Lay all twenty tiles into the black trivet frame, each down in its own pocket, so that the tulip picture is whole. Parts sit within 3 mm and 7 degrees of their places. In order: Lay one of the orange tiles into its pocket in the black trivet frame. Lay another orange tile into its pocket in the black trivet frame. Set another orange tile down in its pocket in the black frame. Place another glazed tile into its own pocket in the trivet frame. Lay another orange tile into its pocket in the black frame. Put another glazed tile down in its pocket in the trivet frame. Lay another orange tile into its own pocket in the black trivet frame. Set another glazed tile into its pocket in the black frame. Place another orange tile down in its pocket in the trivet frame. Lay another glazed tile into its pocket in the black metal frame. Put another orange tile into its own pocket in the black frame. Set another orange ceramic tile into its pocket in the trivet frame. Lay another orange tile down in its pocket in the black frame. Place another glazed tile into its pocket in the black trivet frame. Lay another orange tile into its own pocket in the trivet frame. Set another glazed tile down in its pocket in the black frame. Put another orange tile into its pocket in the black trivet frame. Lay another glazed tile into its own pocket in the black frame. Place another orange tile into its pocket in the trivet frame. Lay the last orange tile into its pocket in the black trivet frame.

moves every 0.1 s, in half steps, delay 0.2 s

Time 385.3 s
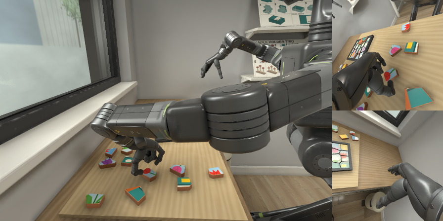C517 R566533516500600500420500560096t515488623i521606624m504606625r487607622l472604602e655503537 L483587373500600500428500430031t516485608i516421609m507456574r490460566l479461560e525523318

hold
hold
L502498500
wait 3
L500512502500498500500t500495498i500504499
L500524504
L500526502
L500518500t500500499i500501499
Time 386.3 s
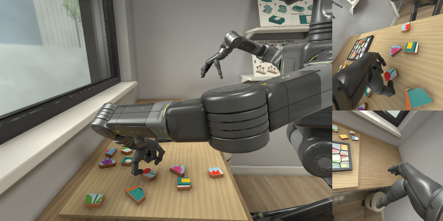C517 R566533516500600500420500560096t515488623i521606624m504606625r487607622l472604602e655503537 L483589373500600500429500430028t516483607i516423608m507456574r490460566l479461560e525524319

Lt500498500i500503499m500500499r500500498l500500499
Lt500499500i500502500m499500500r500499500l500499500
Lt500499500i500501500r500499500
L502498500t500497499i500504499m500500498r500500498l500500499
Lt501497500i501503500m500500501r500501500l500501500
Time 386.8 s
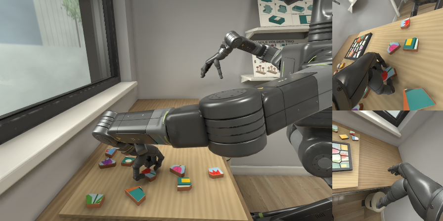C517 R566533516500600500420500560096t515488623i521606624m504606625r487607622l472604602e655503537 L483592373500600500429500430023t516480606i517427607m506456574r490459566l479460559e525525320

Li501505500
Lt501497501i501504501r500500501l500500501
Lt500497500i500504500
Lt500498500i500502500
Lt500499499i500502499m500500499
Lt500497498i500505498m500500497r500500497l501500497
Li501505498
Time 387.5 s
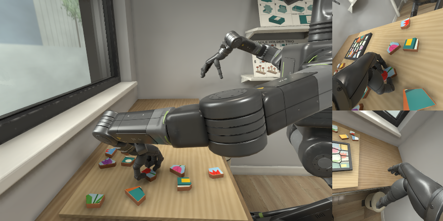C517 R566533516500600500420500560096t515488623i521606624m504606625r487607622l472604602e655503537 L483592374500600500429500430017t517476607i517432608m506456575r490460566l479461560e525525320

L502496500t500495498i501506498m500500497r500500497
L502486500m500500497r500500497l501500497
L502470500m500500497r500500497
L503444510500496502500m500500497r500500497
L508428526500488502500m500500497r500500497l500500498e499466488
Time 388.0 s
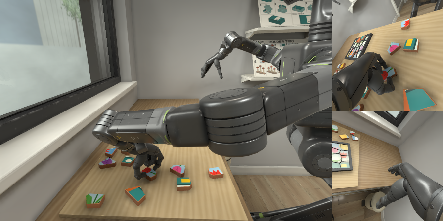C517 R566533516500600500420501560096t515488623i521606624m504606625r487607622l472604602e655503537 L483590374500600500429500430017t517476607i517432608m506456570r490460561l479461555e525524319

L517434563500476500500e500466494
L525452596500464500500m501500497r500499498l500499498
L531474622500454500500
L531488628500450500500m500500497r499499499l500499499
L534498634500450500500e484490535
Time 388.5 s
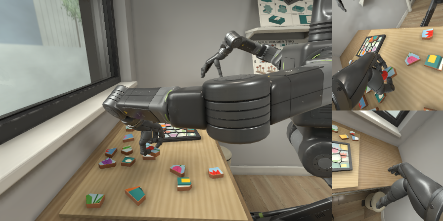C517 R566533516500600500420500560096t515488623i521606624m504606625r487607622l472604602e655503537 L487577391499600499448499415017t517476607i517432608m507456565r491460558l479460552e524518319

L532498632502450500500m500499498r499499499l500499499e481484545
L531498630502450502500e480480554
L531500630502450502500e477476570
L533506630502450502500r500499499l500499499
L531512628502450502500
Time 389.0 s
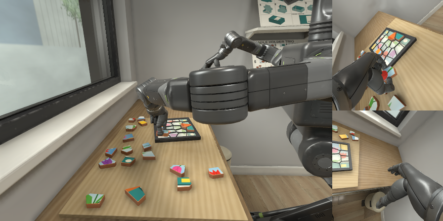C517 R566533516501600500420501560096t515488623i521606624m504606625r487607622l472604602e655502537 L496577425500600499489499401017t517476607i517432608m507455563r490459557l479459551e520514332

L528522610502458502500
L520528587502466502500e492486587
L514528559500476502500
L509520539500484502500
L505510518502490500500
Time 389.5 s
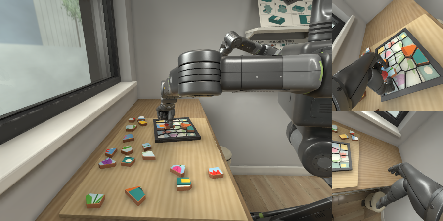C517 R566533517500600500420501560096t515488623i521606624m504606625r487607622l472604602e655503537 L502582451500600499522499402017t517476607i517432608m507455563r490458556l478458551e517510353

L502504504
hold
L500498498500500502500
hold
hold
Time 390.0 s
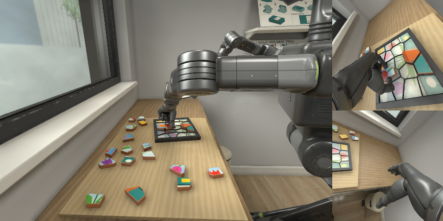C517 R566533516500600500420500560096t515488623i521606624m504606625r487607622l472604602e655502537 L503584453500600500527500404017t517476607i517432608m507455563r490458556l478458551e517510356

hold
hold
L500496496
hold
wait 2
L502504496500502500500
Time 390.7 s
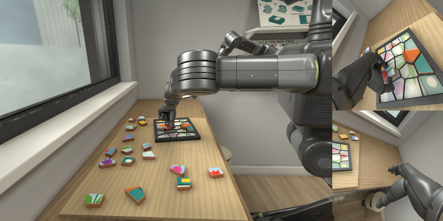C517 R566533517500600500420501560096t515488623i521606624m504606625r487607622l472604602e655503537 L502584453499600500526500404017t517476607i517432608m507455563r490458556l478458551e517510356

L502510494500504498500
L502516494
L502518496
L504516498t499496499i501507497r500499500
L502510500
L500504498
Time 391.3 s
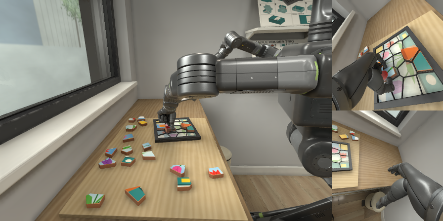C517 R566533516500600500420501560096t515488623i521606624m504606625r487607622l472604602e655503537 L503588452501600499525499403017t517476607i517432608m507455563r490458556l478458551e517513356

hold
hold
Lt500498499i501503499
L500498496t500501500i500501500
L500496496i500499500
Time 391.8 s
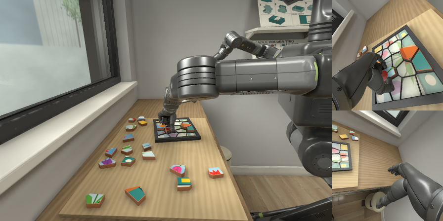C517 R566533517500600500420501560096t515488623i521606624m504606625r487607622l472604602e655502537 L503589453500600500525500403017t517476607i517432608m507455563r490457556l478458551e517514356

L500494496t499502500i499498500
L502486498t499503500i499497500
L502474496500500502500t499503500i499497500
L495456480500502504500t500502500i500497500m500501503r500501502l500501502
L481448459500504504500m500501507r500503504l500501503e501468460
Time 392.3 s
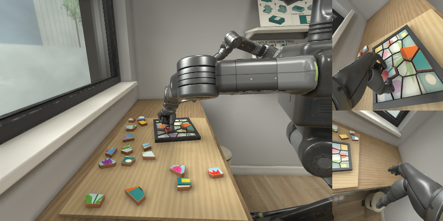C517 R566533516500600500420501560096t515488623i521606624m504606625r487607622l472604602e655502537 L503586452500600499525499403022t516479607i517429608m507455563r490457556l478458551e517512355

L465458426500506504500i500499499m500501509r500502506l501502506e503478436
L453476401498508504500r500501504l500501504e508492417
L446492386498508504500m500500505e513506407
L446496386500508504500r500500502l500500502e518512411
L446498388498510504500r500500502e522516416
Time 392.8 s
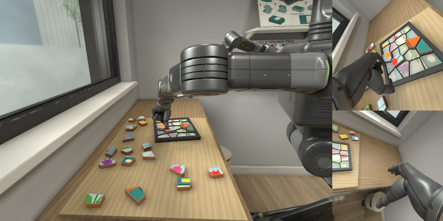C517 R566533516500600500420501560096t515488623i521606624m504606625r487607622l472604602e655502537 L493578434496600499520500402023t516480607i517427607m507457572r490460562l478460556e518508338

L444498386498510506500r500500502e524518422
L444498386498510506500r500500502l500500501e525518432
L446500388498510506500r500500502e526518440
L446498388498510506500e526516446
L446500386500510506500l501500501e525516452
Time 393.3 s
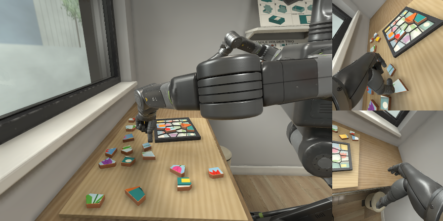C517 R566532516500600500420500560096t515488623i521606624m504606625r487607622l472604602e655502537 L478578405491600499512500401023t516480607i517427607m507457574r490460565l478460558e524513319

L444498386500510506500e523514460
L444498386498508506500l501501501e518512471
L446500388498508506500e513512479
L446502388498510506500e509512487
L446508390500510506500e502514498
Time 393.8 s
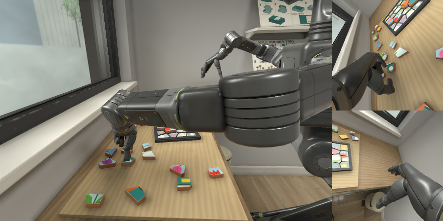C517 R566533516500600500420500560096t515488623i521606624m504606625r487607622l472604602e655502537 L463579376486599500504500400023t516480607i517427607m507457574r490460566l479461559e530516309

L446516394500510506500
L456528411498508504500
L465534428498506504500
L476530450498504504500
L486522467
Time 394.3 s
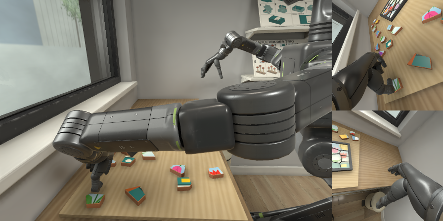C517 R566532516500600500420500560096t515488623i521606624m504606625r487607622l472604602e655503537 L451584352482598501496501400023t516480607i517427607m507457574r490460566l479461559e528522312

L493510484
hold
hold
L502498500
hold
hold
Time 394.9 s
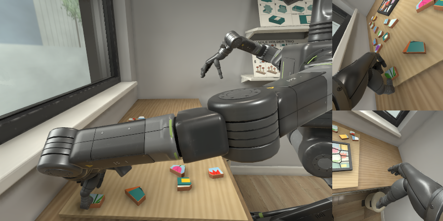C517 R566533516500600500420500560096t515488623i521606624m504606625r487607622l472604602e655503537 L448587347481598501495500400023t516480607i517427607m507457574r490460566l479461559e527524315

hold
L502498502
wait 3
L498508500
L496518502
L498522502
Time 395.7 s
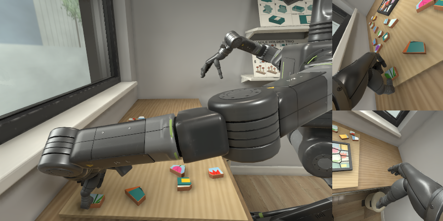C517 R566533516500600500420500560096t515488623i521606624m504606625r487607622l472604602e655503537 L448588347481598501495500400023t516480607i517427607m507457574r490460566l479461559e527524315

L498516502
L500508500
hold
hold
hold
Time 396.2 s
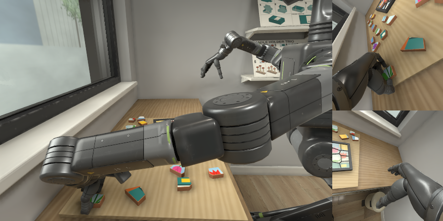C517 R566533516500600500420500560096t515488623i521606624m504606625r487607622l472604602e655503537 L448592348481598501495500400023t516480607i517427607m507457574r490460566l479461559e526526318

Lt501494499i501505500
hold
hold
Lt500502500i499500500
Lt500500499i500502499
Lt500497499i501505499m500500497r500500497l500500497
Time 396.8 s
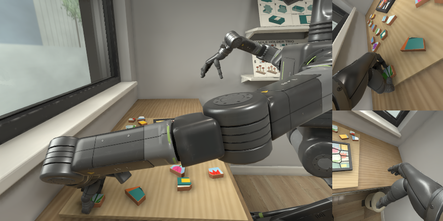C517 R566533516500600500420500560096t515488623i521606624m504606625r487607622l472604602e655503537 L448592348481598501495500400018t517476606i517430608m507457574r490460566l479461559e526526317

L502492500i501505499l501500497
L502478500t500495499m500500497r500500497
L504458504500498502500i500506498m500500497r500500497l501499497
L509436511500494502500m500500497e512462465
L518428531500486500500i501506498m500500497r500500497
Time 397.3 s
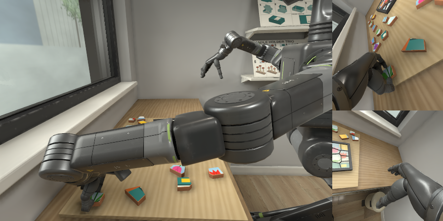C517 R566533516501600500420501560096t515488623i521606624m504606625r487607622l472604602e655503537 L448588348481598501496500400018t517477607i517431608m507457570r490460562l479461556e527525315

L534438560500476500500t500495498m500500497r500500497l500500498
L548456585500468500500
L557474602502460500500m500500497r500499497l500500498
L560488612502456500500e511468483
L560496610502458500500e500466500
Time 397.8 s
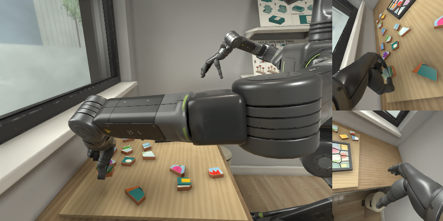C517 R566533516501600500420501560096t515488623i521606624m504606625r487607622l472604602e655502537 L456575364481598496519499402018t517477607i517431608m507456566r490460558l479460553e533515304

L556498604502460500500m500499498r499499499l500499499e487470517
L555498600502460498500e480484528
L553500596502460498500e473500540
L553496600502458500500m500499499r500498499l500499499
L556498606500456500500
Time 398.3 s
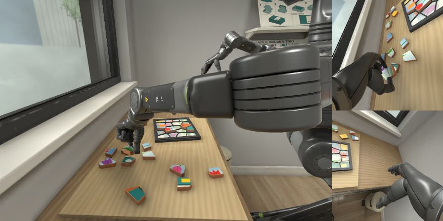C517 R566533516500600500420501560096t515488623i521606624m504606625r487607622l472604602e655503537 L471575390484598490552500414018t517477607i517431608m507455563r490459557l478459551e530510308

L560500614500454500500
L560498616502452502500
L560498614502452502500e459504627
L562498616502450500500e466502647
L560496614500452500500e479504654
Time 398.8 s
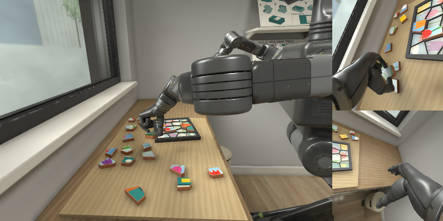C517 R566533516500600500420501560096t515488623i521606624m504606625r487607622l472604602e655502537 L486576418488598485581501441019t517477607i517431608m507455562r490457556l478458551e519512333

L562498614500452500500e493510659
L562502614500454500500e510514662
L560508614500454500500e528522660
L555518602500458500500e541526645
L548528585500464500500e545534619
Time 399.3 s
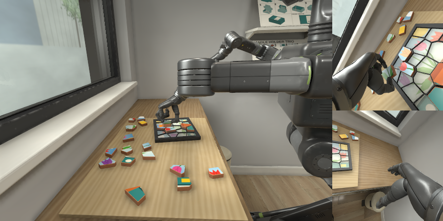C517 R566533517500600500420500560096t515488623i521606624m504606625r487607622l472604602e655503537 L502576448496598481598500479019t517477607i517431608m507455562r490457556l478458551e519515373

L537532562502474500500e543548589
L525526542502482500500e534544558
L516518523502490502500
L507508510500496502500
hold
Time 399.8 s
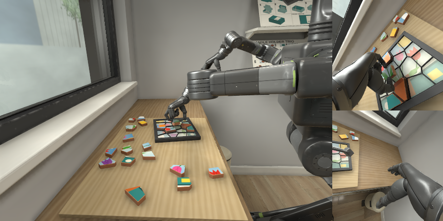C517 R566533517500600500420501560096t515488623i521606624m504606625r487607622l472604602e654502537 L511583463500598481600500501019t517477607i517431608m507455562r490457556l478458551e529524394

hold
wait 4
L500496496
hold
hold
L502498498
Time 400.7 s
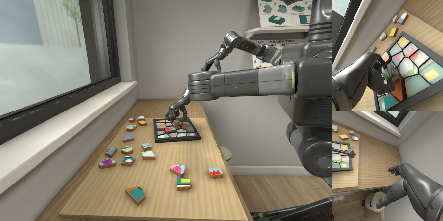C517 R566533517500600500420501560096t515488623i521606624m504606625r487607622l472604602e655502537 L511584464500598481600501501019t517477607i517431608m507455562r490457556l478458551e529524394

hold
L506502498500498498500
L508508495
L506512496
L502516496
L502514498
L502510498
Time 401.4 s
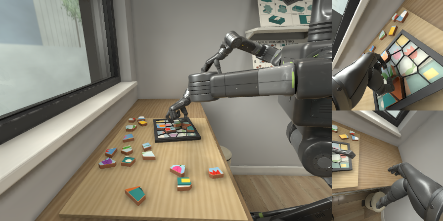C517 R566533517500600500420501560096t515488623i521606624m504606625r487607622l472604602e655502537 L512586463501598481600500502019t517477607i517431608m507455562r490457556l478458551e529526395

hold
hold
hold
Lt500497499i500503499
Lt500499500i500501500
L502494498t500501500i500499500
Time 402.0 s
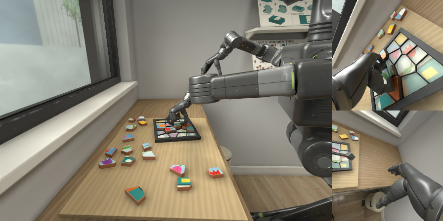C517 R566533517500600500420501560096t515488623i521606624m504606625r487607622l472604602e655502537 L512588463501598481600500502019t517477607i517431608m507455562r490457556l478458551e529527395

L502492498t500502500i500498500
L502484498502498500500t500503500i500497500
L499474492502500500500t498507500i499493499m500501505r500501502l500501501
L500462472504504500500i499492499m500501506r500502506l501502505
L498458444506508500500t499505500m500500506r500502504l500502504
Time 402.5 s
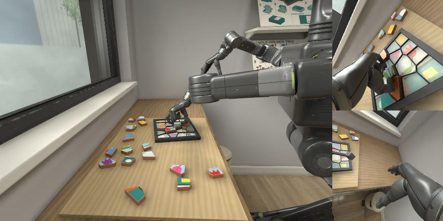C517 R566533517500600500420501560096t515488623i521606624m504606625r487607622l472604602e655502537 L512586463501598481600500503022t517479607i517428608m507455562r490457556l478458551e529526394

L495468406506512500500t500502500m499500506r500503504l501501506e452480397
L493482380508516499500m499501505r500502504l500501504e455486371
L494494366508518499500m500501504l501501504e463490352
L494498366508518499500m500501503l500500502e479496349
L496500366506518498500r500499502e493494344
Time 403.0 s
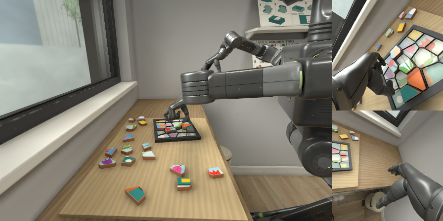C517 R566533516500600500420501560096t515488623i521606624m504606625r487607622l472604602e655502537 L510579443499599487600500493031t515485607i516421607m506456572r490461563l478461558e518522366

L496500366506518498500m500500501e508490339
L494500366508518497500e526488336
L492500366508518497500e546488330
L494506366508518497500e566490333
L495512372508518497500e583492348
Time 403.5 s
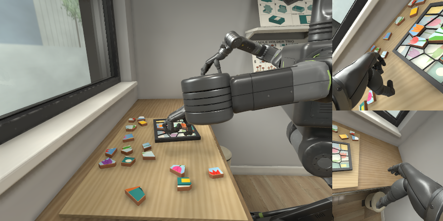C517 R566533517500600500420501560096t515488623i521606624m504606625r487607622l472604602e655503537 L509579410499600494597500477031t515485607i516421607m506457574r490460565l478461559e522519325

L496524388506516498500e585496374
L496528410504512500500
L496528438504508500500
L497522458502504498500
L496512478502502498500
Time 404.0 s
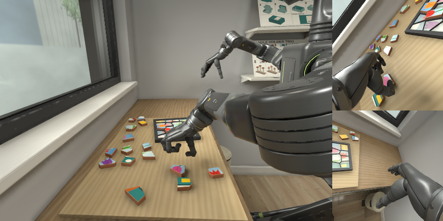C517 R566532516500600500420500560096t515488623i521606624m504606625r487607622l472604602e655503537 L507584382499600500593501464031t515485607i516421607m506457574r490460566l478461559e541518295

hold
L498498500500500500500
L500498500
hold
hold
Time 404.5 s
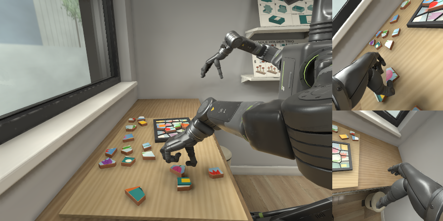C517 R566532516500600500420500560096t515488623i521606624m504606625r487607622l472604602e655503537 L507587379500600501593500462031t515485607i516421607m506457574r490460566l478461559e543518293

L500500502
hold
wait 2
L496512500t500502502i499499503
L494524500498502500500
L496528500
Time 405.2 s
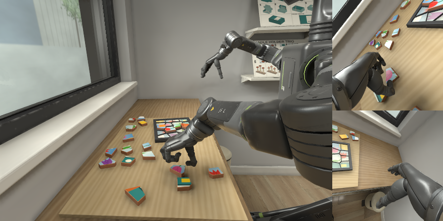C517 R566532516500600500420500560096t515488623i521606624m504606625r487607622l472604602e655503537 L507587379500600501593500462031t515485607i516421607m506457574r490460566l478461559e543519293

L500520500
L500510498
hold
L500500500
hold
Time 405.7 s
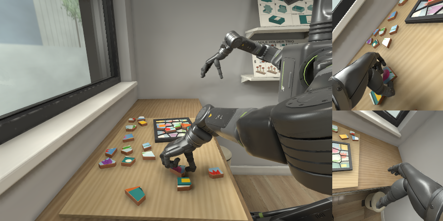C517 R566533516500600500420500560096t515488623i521606624m504606625r487607622l472604602e655503537 L506592379500600500592500461033t515486609i515420610m506457574r490460566l478461559e542520294

Lt501497498i501502497
Lt501495497i501505497
Lt501495498
Lt500496499i500504500
Lt500498500
Li500503499m500500499
Lt500495499i501505498m500500497r500500497l501500498
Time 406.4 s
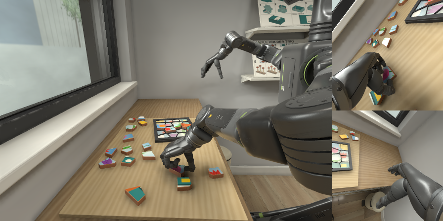C517 R566532516500600500420500560096t515488623i521606624m504606625r487607622l472604602e655503537 L506592379500600500592500461027t516482607i516424608m506457574r490460566l478461559e542520294

hold
L500496498t500494499m500500497r500500497l501499497
L500486498m500500497r500500497
L500470502m500500497l500500498
L501446510502504500500m500500497r500500497l500500498
L498428526500508500500
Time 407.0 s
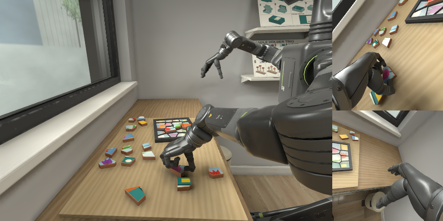C517 R566533516500600500420500560096t515488623i521606624m504606625r487607622l472604602e655503537 L506590379500600500592500461027t516482607i516424608m506457570r490460561l479460556e542520294

L496430562500522500500m500500497r500499497l500499498e466476531
L493446601500534500500e440480562
L491470627500542500500m500500497r500499498l500499498e428488585
L492488635500546500500e429496601
L492498635500546500500e437500603
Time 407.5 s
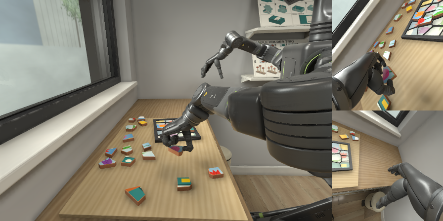C517 R566532516500600500420500560096t515488623i521606624m504606625r487607622l472604602e655502537 L505576394500600500584500446027t516482607i516424608m506457566r490459558l478459553e532515305

L492496635502546502500m500499498r499499499l500499498e446498608
L492496637502546502500e454498614
L493498633502546500500e464498613
L493498633502546500500m500499500r500498499e472500618
L492500633502546502500
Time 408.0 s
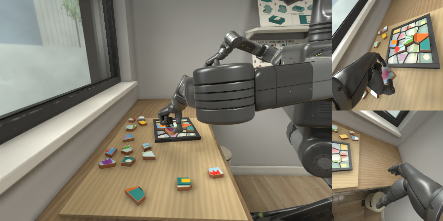C517 R566532516500600500420500560096t515488623i521606624m504606625r487607622l472604602e655502537 L504575429500600500555500417027t516482607i516425607m506456563r490458556l478458551e519514333

L492504635502546502500
L491512629502544500500
L494524609502538500500
L494530585502530502500
L496532558502522502500
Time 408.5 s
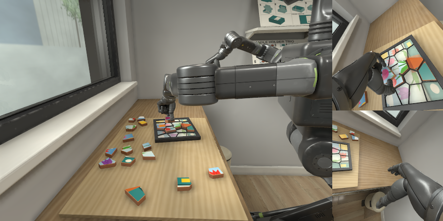C517 R566533517500600500420501560096t515488623i521606624m504606625r487607622l472604602e655502537 L502577463501600500518500402027t516482607i516424607m506455563r490457556l478458550e518519365

L497524538500514502500
L497512516
L498502504502502500500
L500500496502500500500
hold
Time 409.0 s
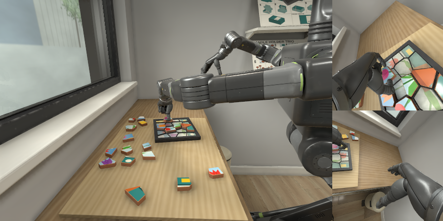C517 R566533517500600500420501560096t515488623i521606624m504606625r487607622l472604602e655502537 L501583475500600500504500400027t516482607i516424607m506455563r490457556l478458550e521525377

hold
hold
hold
L500496496
hold
hold
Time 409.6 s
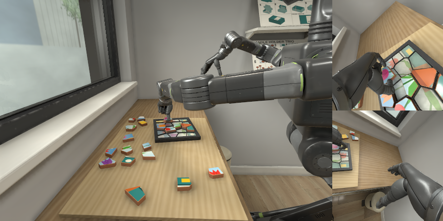C517 R566533517500600500420501560096t515488623i521606624m504606625r487607622l472604602e655502537 L501583475500600501504501400027t516482607i516424607m506455563r490457556l478458550e521525377

L502496498
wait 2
L504500496500504500500
L508502493498508500500
L506508494
L504510496t501495498i500505499
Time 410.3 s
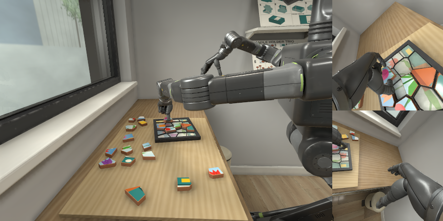C517 R566533517500600500420501560096t515488623i521606624m504606625r487607622l472604602e655502537 L502584475500600500501500400027t516482607i516424607m506455563r490457556l478458550e521526376

L502516498
L502516498e502504504
L502514498e502502504
L500510498
hold
